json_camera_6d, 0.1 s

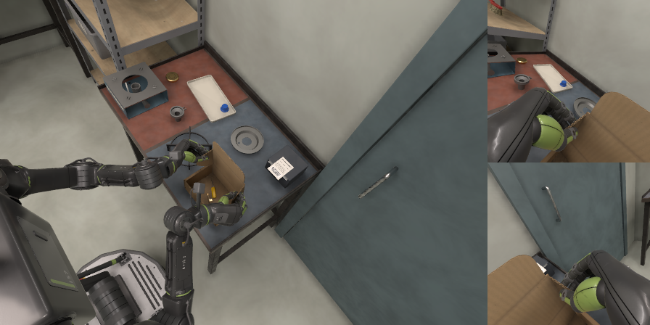R -20 105 897, 24 -38 89, 92 39 -9, 0, tips 16 40 124, 21 55 125, 4 53 124, -13 52 121, -27 50 109. L -130 -24 954, 73 19 66, 18 88 -45, 0, tips 16 -39 124, 21 -54 126, 4 -52 125, -12 -49 121, -28 -52 109. Base. Camera 997, 13 -48 -87
{"right": {"position": [-0.020, 0.105, 0.897], "rotation": [0.311, -0.839, -0.446, 0.919, 0.386, -0.086], "gripper": 0.000, "thumb": [0.016, 0.040, 0.124], "index": [0.021, 0.055, 0.125], "middle": [0.004, 0.053, 0.124], "ring": [-0.013, 0.052, 0.121], "little": [-0.027, 0.050, 0.109]}, "left": {"position": [-0.130, -0.024, 0.954], "rotation": [0.661, -0.443, -0.606, 0.175, 0.876, -0.450], "gripper": 0.000, "thumb": [0.016, -0.039, 0.124], "index": [0.021, -0.054, 0.126], "middle": [0.004, -0.052, 0.125], "ring": [-0.012, -0.049, 0.121], "little": [-0.028, -0.052, 0.109]}, "base": [0.000, 0.000, 0.000]}

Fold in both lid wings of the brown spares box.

{"right": {"position": [-0.040, 0.114, 0.907], "rotation": [0.308, -0.815, -0.490, 0.912, 0.400, -0.091], "gripper": 0.000, "thumb": [0.016, 0.049, 0.121], "index": [0.021, 0.048, 0.123], "middle": [0.004, 0.050, 0.124], "ring": [-0.012, 0.051, 0.121], "little": [-0.027, 0.051, 0.109]}, "left": {"position": [-0.138, -0.001, 0.957], "rotation": [0.626, -0.453, -0.635, 0.181, 0.876, -0.447], "gripper": 0.000, "thumb": [0.016, -0.048, 0.121], "index": [0.020, -0.046, 0.123], "middle": [0.004, -0.049, 0.123], "ring": [-0.012, -0.048, 0.121], "little": [-0.028, -0.052, 0.109]}, "base": [0.000, 0.000, 0.000]}
